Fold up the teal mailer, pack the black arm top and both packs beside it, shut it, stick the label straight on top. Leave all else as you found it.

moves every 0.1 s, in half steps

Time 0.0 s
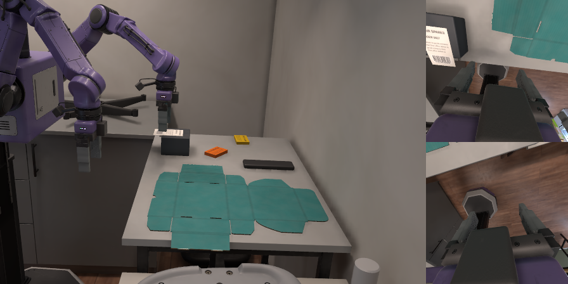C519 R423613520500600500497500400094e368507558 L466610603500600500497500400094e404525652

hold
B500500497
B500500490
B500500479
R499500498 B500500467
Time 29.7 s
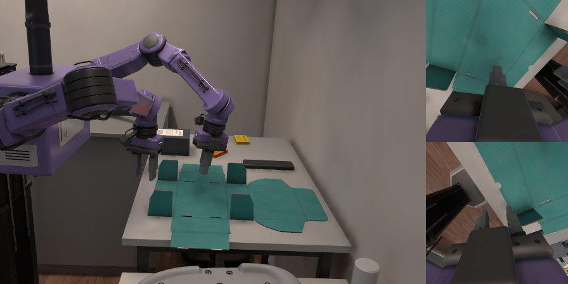C519 R458627534499600504595503468040e443546454 L501629550483598494407482467000e457544609

R466558520493430496500 L555552467498570506500
R475570514495452496500e530542527 L539564478499550504500
R488568507 L520564487499528502500
R495548503 L507546496
L501524498
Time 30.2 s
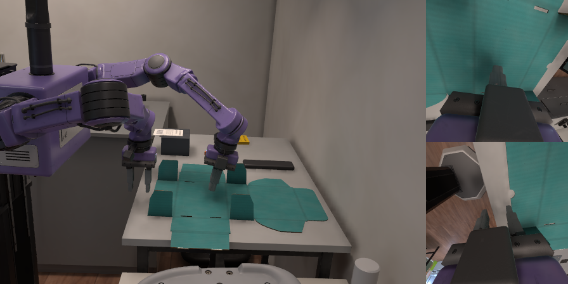C519 R454640537500600500600500500040e449553459 L509640545478598500402478500000e462559599

hold
hold
L500500500
hold
R500510500 L501510502
R501530502 L499528502
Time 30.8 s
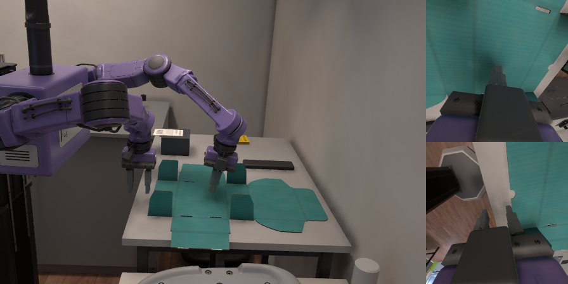C519 R454641537500600500600500500040e449554459 L509641545479598500402479499000e462560598

R501544502 L499542502
R503542503 L499544502
R506530500 L501534502
R513514499 L500518500
R513504499
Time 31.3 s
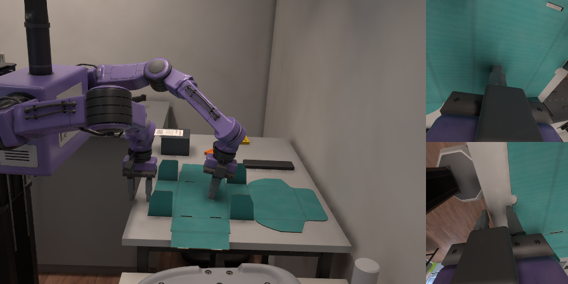C519 R455648537500600500600500500040e451557461 L509647545480598500402480500000e462563598

R515500500
R512492501
R508484500e498498493
R510470501
R514460502
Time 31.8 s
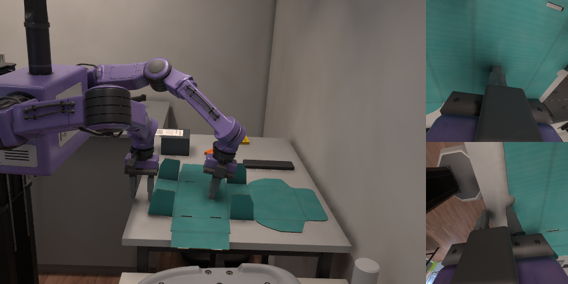C519 R456646537500600500600500500040e451557461 L509647545480598500402480500000e462563598

R520452501
R531446500
R541446501
R549448501e491486489
R547450502501498498512
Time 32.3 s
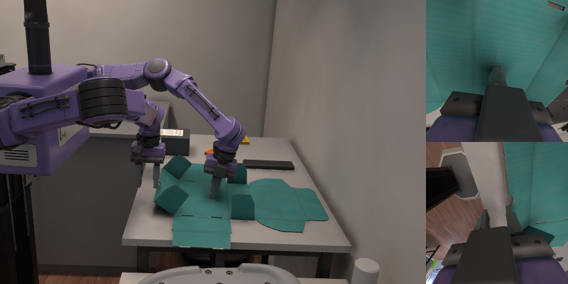C519 R461635537499600500600501500039e449552459 L509647545480598500402480499000e462563598

R535444501
R529464500501500488500
R523506500501500473500
R525550501501500457500e504504507
R525582501501500451500e515516521
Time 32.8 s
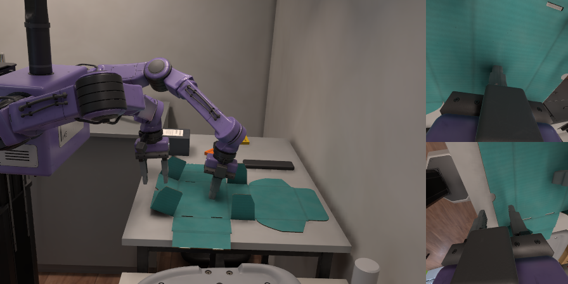C519 R467634537514599500599486500050e448550459 L509647545480598500402480499000e462563598

R525580501501500457500e518524519
R527558501e514518516
R529522502501500490496e507512506
R531488500501500502500
R533468501501500511490
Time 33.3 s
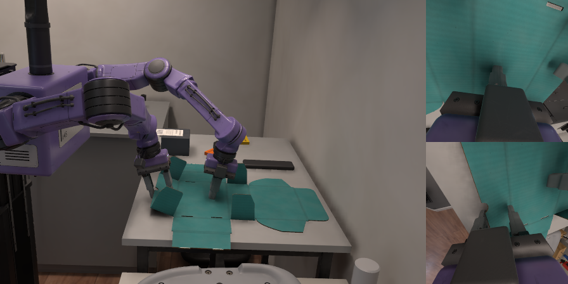C519 R472642537527596501596473500037e450553462 L509647545480598500402480499000e462563598

R535460501501500519500
R539466500499500525487
R539470500500500529500
R537478500500500531487
R535482499500500531500
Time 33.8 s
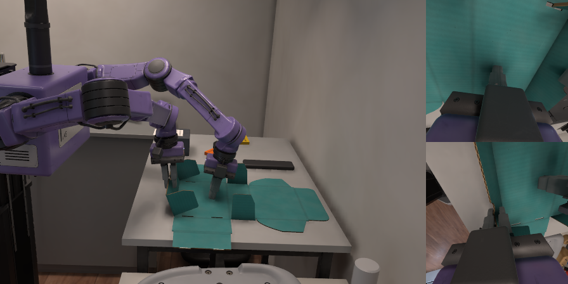C519 R478635537509600501600491501012e450553461 L509647545480598500402480499000e462563598

R527490499499500527488
R518494501
hold
hold
R500498500
R500500500
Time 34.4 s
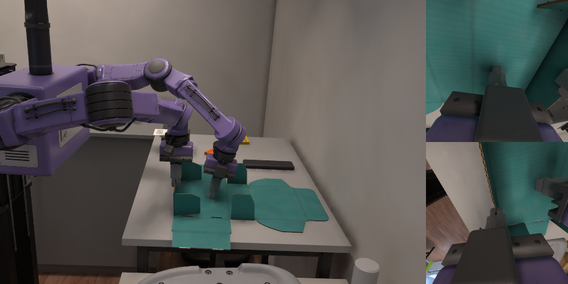C519 R481634537501600501600499501003e451555463 L509647545480598500402480499000e462563598

R500504500e503510497 L498496499
R500510500 L498470499
R500514500 L505444520499500496531
L518426557499500487500e490438559
L530422593501500482540e485432587
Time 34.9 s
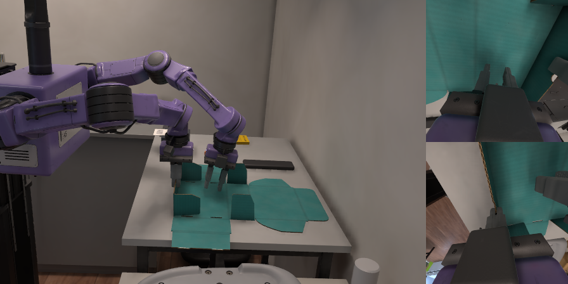C519 R482634537501600500600499501003e451556463 L509640548482598500402482500031e461557601

L539426614499500479531
L546428618500500477540
L553430616500500477530
L563458596501500480508
L576508564
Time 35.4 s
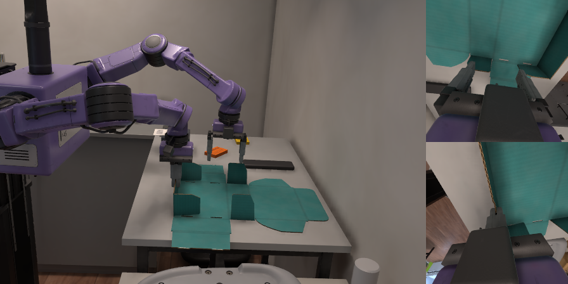C519 R482634537501600501600499501003e451556462 L519626571498600500400498500094e457546619

L570554532
L549578509
L522566502
L506542500
hold
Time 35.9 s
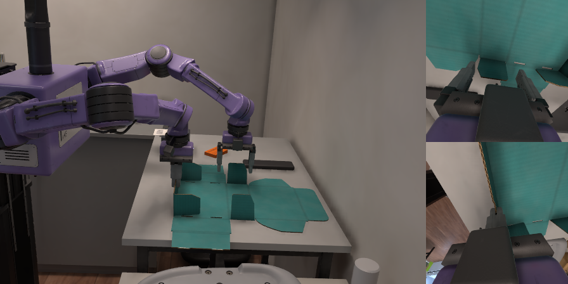C519 R482634537501600501600499501003e451556462 L528636575500600500400500500094e460554616

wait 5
L502502499
hold
hold
hold
R502514499 L500504500
R505514497 L497504497
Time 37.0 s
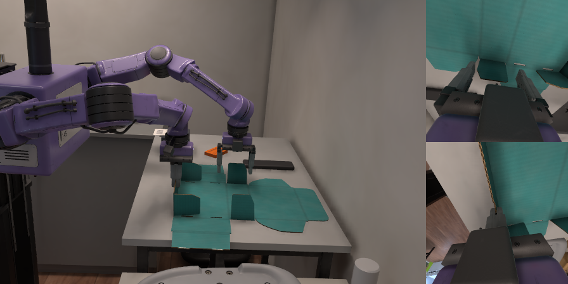C519 R482634537501600501600499501003e451556462 L528637574500600500400500500094e461555616

L490498497
R505514497 L484488498
L478478498e488476522
L469470498500500500496e485470525
L463468498
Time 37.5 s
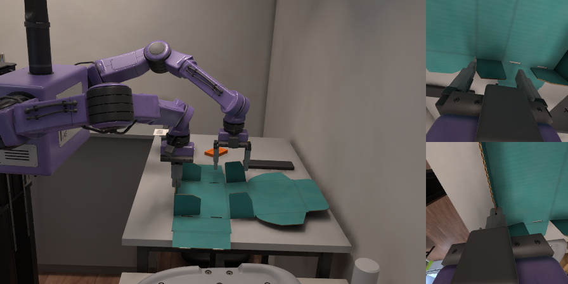C519 R482634537500600501600500502003e451556463 L524633574501600500400501499091e459551619

L457470499499500502492
L451476499
R505514497 L447484498501500504492
L442498499
L442508499
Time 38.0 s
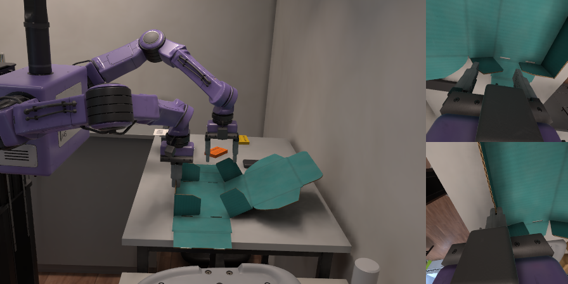C519 R482635537500600501600500503003e451556462 L515627574503600500400503499078e454543624

L442518499
L442528499
L446536500
L451544499e498506516
L461546500
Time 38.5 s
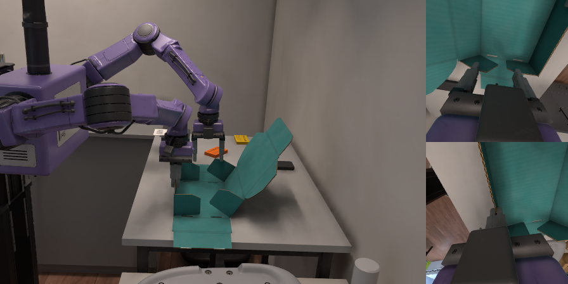C519 R481635537501600501600499503003e451556463 L505627573505600501400505499076e450538627

L471544500
L483542502
L493538502
hold
R511514499499504502513
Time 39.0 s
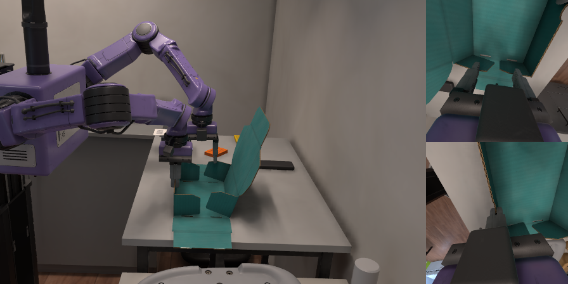C519 R481635537501600501600499503003e451556462 L500629573505600501400505499075e449537629

hold
R511512499
hold
R508500500
R506474502499502502500
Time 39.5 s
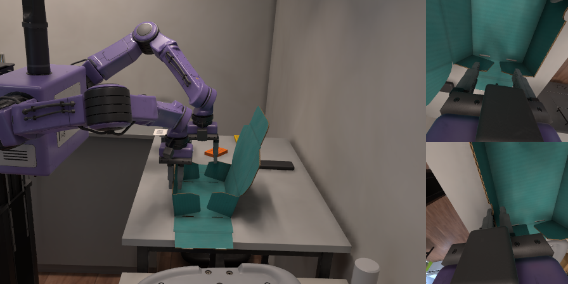C519 R481636537501600500600499501016e451557462 L500629573504600501400504499075e449537629

R507444496499506502500
R514424473501522502500
R525428440499542502503e465458453
R537454411501562502503
R544480392499576502500
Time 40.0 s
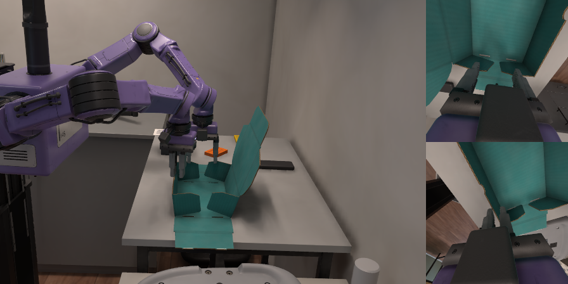C519 R484622527501600501597499477016e446549457 L500629573504600501400504499075e449537629

R549498383499582502500
R552504379499584502504e459492439
R552504379499584502500e460498441
R552506379499584502496e463502446
R548512378499584502500e463502453
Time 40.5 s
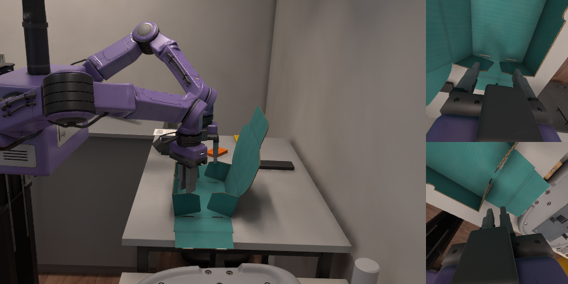C519 R492622503501600501568500427016e438547444 L500629573504600501400504499075e449537629

R544518377499584502492e465504455
R540530376499584502500e466510458
R536540377499584502493e469514461
R532560384499578502500e478522467
R528576398498568501500e487528474
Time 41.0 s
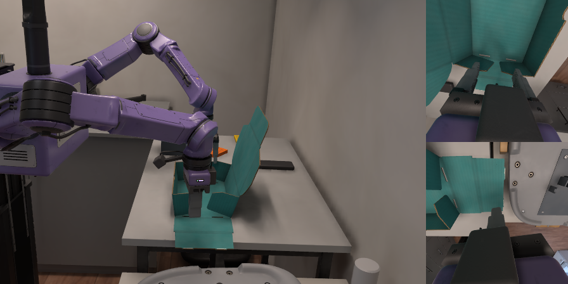C519 R497627480501600501521501402000e431550435 L500629573504600501400504499075e449537629

R521584431498546501500
R514578464
R509554490
R508532500500502500500
hold
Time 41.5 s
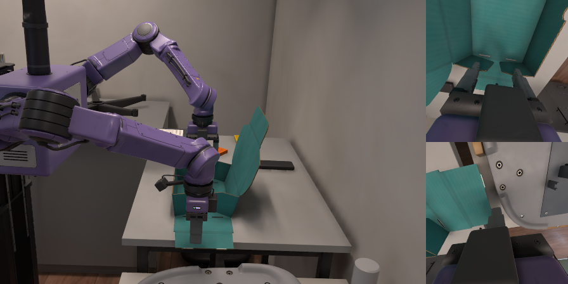C519 R499640471501600500501500400000e431554434 L500629573504600501400504499075e449537629

hold
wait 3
R510504503
R514506502
R516508502
hold
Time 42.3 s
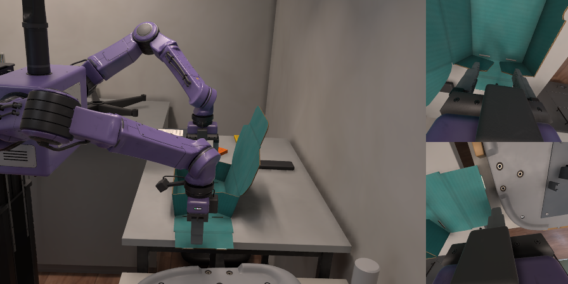C519 R500641471501600501500501400000e432554434 L500629573504600501400504499075e449537629

hold
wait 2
L503530505
L499530504498500508490
L497532503
R508504502 L497534503498500508488
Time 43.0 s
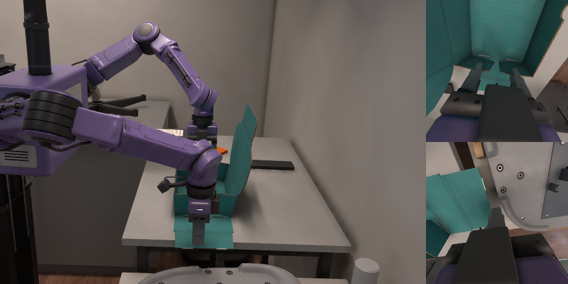C519 R501641471501600501500501400000e432555434 L500630573503600500400503499055e449537629

L495534503
L495530503500500506494
hold
hold
L498526501499500504500
hold
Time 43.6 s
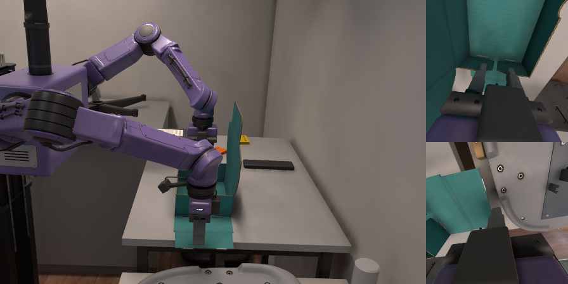C519 R501641471501600501500501400000e432555434 L500631573502600501400502499046e450538629

hold
R512522503499496502500 L499526502
R518542503499492502500 L501524502
R517550505
R513540506 L499524502
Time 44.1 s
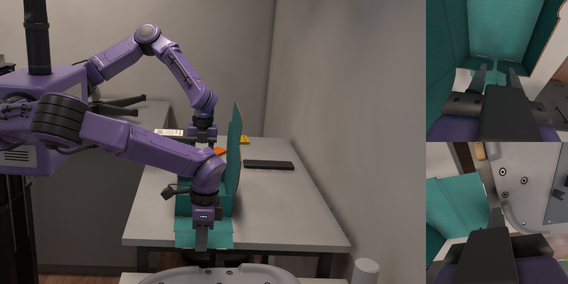C519 R502647472500600500504500400000e435557436 L500631573501600500400501499046e450538629

R506524510
R503512513 L497524503
R502504515
R503498511e499502498
R504486509
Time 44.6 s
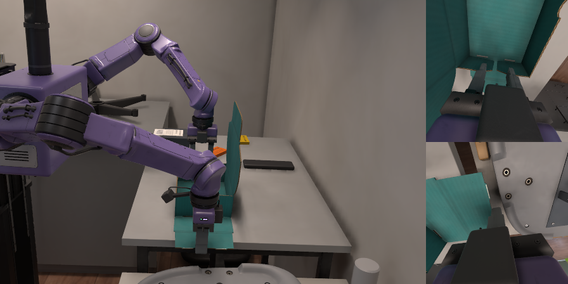C519 R503648473500600500504500400000e437557437 L499631573501600500400501499046e450538629

R504476509
R503462513
R504454518
R501446527
R501442535
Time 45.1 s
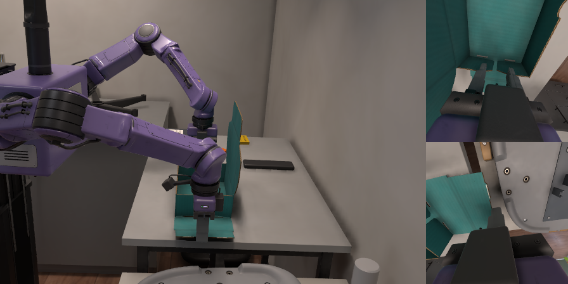C519 R503640475500600500504500400000e435554437 L499631573501600501400501499046e450538629

R501444550
R500454562e507478521
R500468577e513482526
R500484583e520488532
R499500579
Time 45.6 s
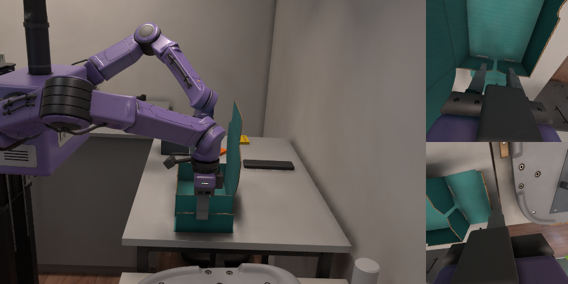C519 R502632486500600500504500400000e437549442 L499631573501600500400501499046e450538629

R501508558
R503512503
R506516448
R509526399e469526446
R509538384e466534441
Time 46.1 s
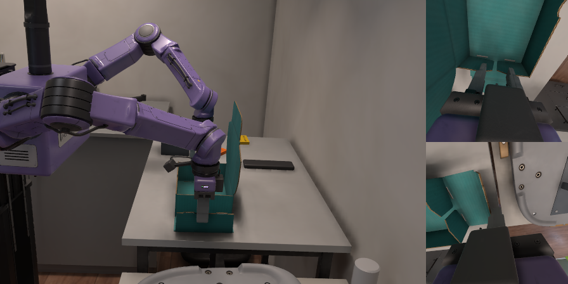C519 R502634483500600501504501400000e437550442 L499631573501600500400501499046e450538629

R508560403e479542455
R505574435
R504562470
hold
hold
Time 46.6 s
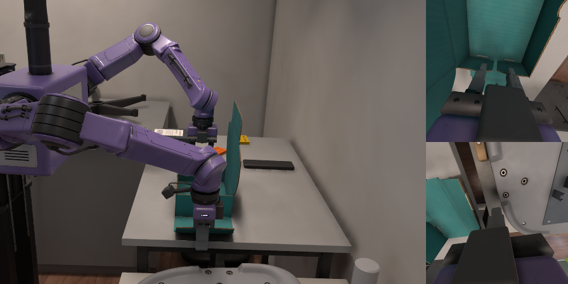C519 R503645472500600501504501400000e435557436 L499631573501600500400501499046e450538629

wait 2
R504502501
hold
L498524501499500504500
L496524501500500508500
L496526501499500510500
L496526501499500512500
L496526501
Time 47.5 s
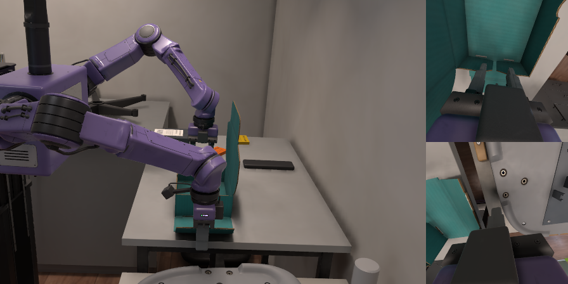C519 R503645472500600500504500400000e435557436 L499631573498600500400498499046e450539629

hold
hold
hold
R500506516 L498524501499500504500
R495506532498498499500
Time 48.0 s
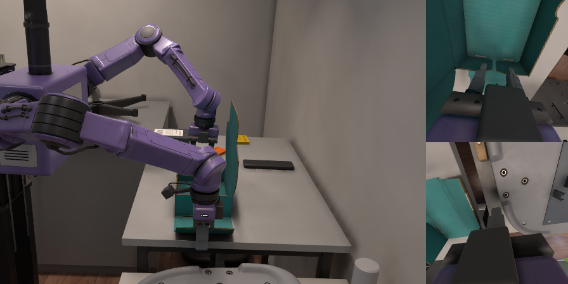C519 R503645472500600500504500400000e435557436 L499631573496600500400496499046e451539629

R493500554 L495526503500500506500
R496492569
R498488576e523490531
R497488578e522490533 L497526503499500504500
R498482570
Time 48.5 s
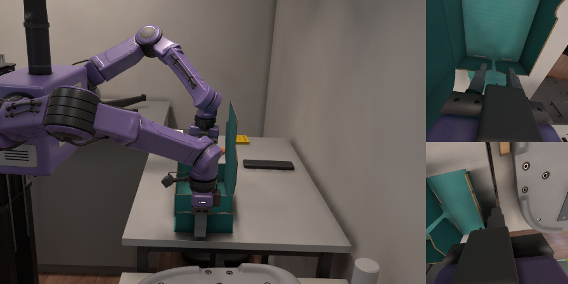C519 R501644486500600500505500400000e439554441 L499631573494600500400494499046e451540628

R500472562
R500458552
R501450550
R502446554
R501446565502500501500
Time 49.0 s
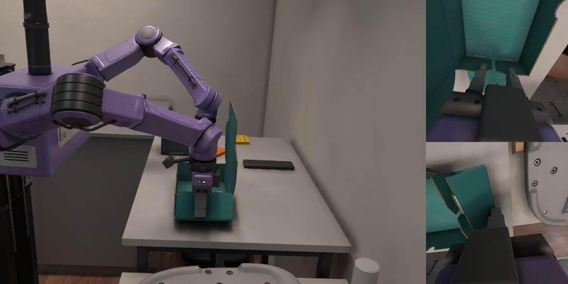C519 R501635495500600499505499400000e441549447 L499631573494600500400494499046e451540628

R501452573e510478532
R500460575e511482534
R502468563
R501476548501500498530
R507490535501500488500
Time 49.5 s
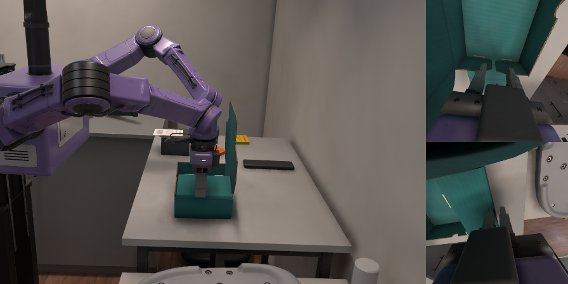C519 R500626508501600499504499400029e443544454 L499631573494600500400494499046e451540628

R513504528502500476540
R521518529503500459531
R526528532504500449526e489486495
R529542537504500439500e495488505
R530554535501500436492e504488522
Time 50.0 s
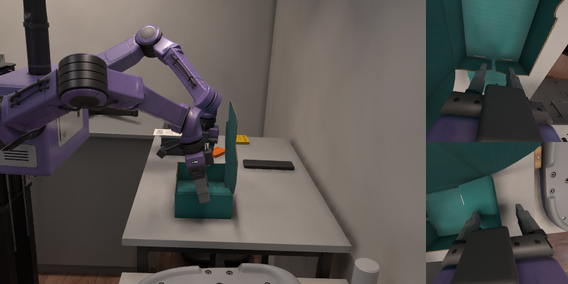C519 R504630514531595501504499400080e441541454 L499631573494600500400494499046e451540628

R529568514488500437500e517488550
R527574491477504442468e529496568
R519562482478504459500e527504559
R512542485485502477468e519510536
R508522494
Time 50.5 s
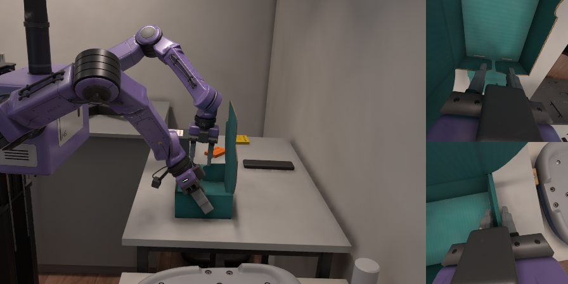C519 R507640514559581491501488401024e445541464 L499631573494600500400494499046e451540628

R505516495
R505518497
R505522497496504499497
R505524497
R505528497
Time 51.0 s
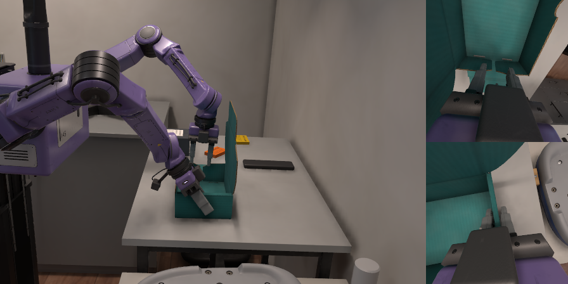C519 R507641513560580493502489401019e445541463 L499631573494600500400494499046e451540628

R504528499
R504530499
R504534499
R506536500496504499510
R506540500
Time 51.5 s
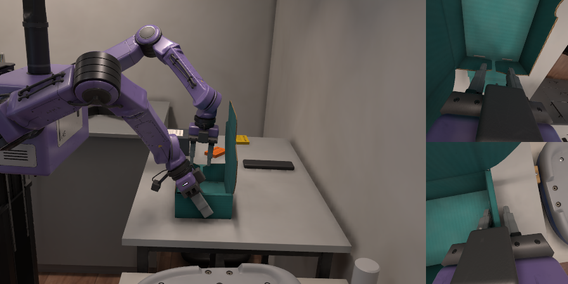C519 R507643513558581492502489401030e446542464 L499631573494600500400494499046e451540628

R507538498
hold
R508506502499500502500 L508506502499500502500
R508504502500500500490
hold
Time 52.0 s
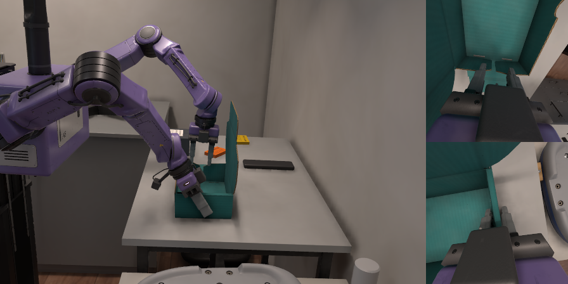C519 R507643514554584494503490401022e445542464 L499630573494600500400494499047e451540628

hold
L504508501500500500500
R509508498497500495505
R511504497496502493504 L506510502
R516500494493504488500 L506516502501500498497
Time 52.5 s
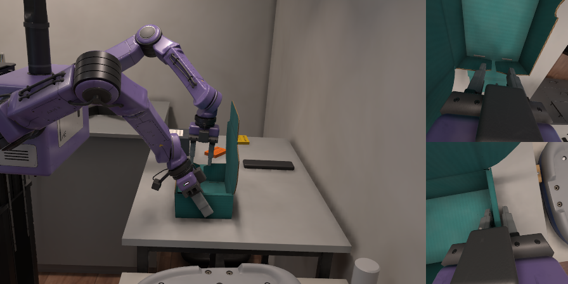C519 R507643514557582493503489401025e445542464 L499630573495600500400495499047e451539628

R517498492491506487500 L506522502
R514500494492504490487 L506526502499500496500
L503528503
hold
R511506497
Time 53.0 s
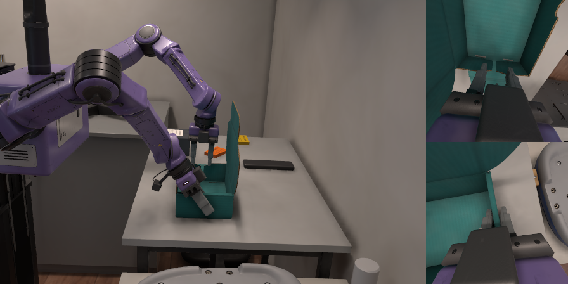C519 R508642513560580491502488401018e446541465 L499631573497600500400497499043e451539629

R511508497495504496494 L503526503500500500503
R511510497
R512514495495504496507
R512518495
R512522495
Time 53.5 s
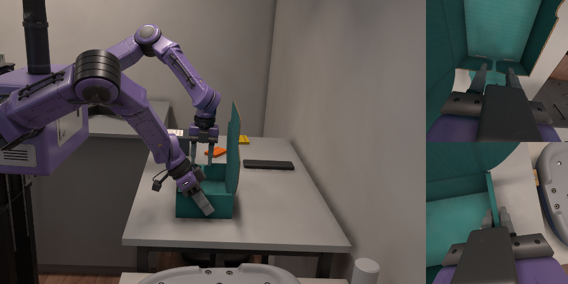C519 R508642513560579491502488401018e446541465 L500631573498600500400498499044e451539628

R512526495
R512530495
R512532495
hold
hold
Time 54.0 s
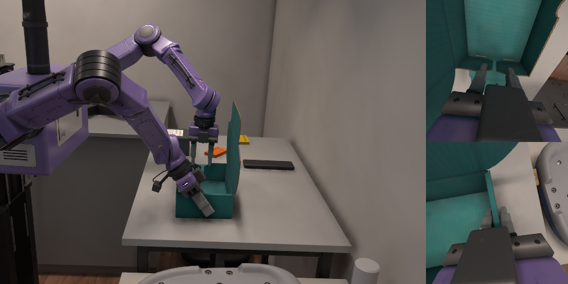C519 R508643513560580491501488401019e446542465 L500631573498600500400498499044e451539628

hold
R512532495
R512534495 L501528502501500504500
R512538495
R512538495495504496510
R512538495
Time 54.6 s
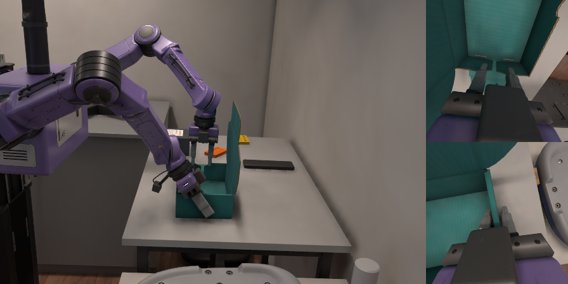C519 R508643513559580491501488401029e446542465 L500631573498600501400498499044e451539628

R512538495 L501526502499500504500
hold
R510506501499500502500 L510506501499500502500
R510506501500500500500
hold
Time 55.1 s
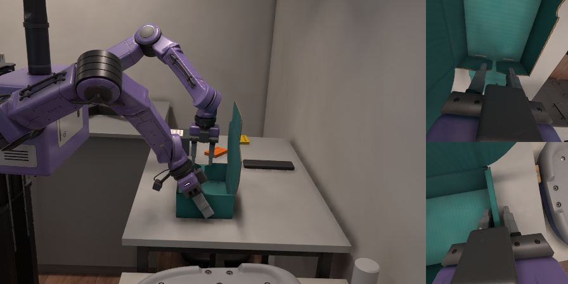C519 R508643514556583491502488401029e446541465 L500631574497600501400497499045e451539628

hold
hold
R509514496498502493497
R512520495496504491500
R512528495498504491500
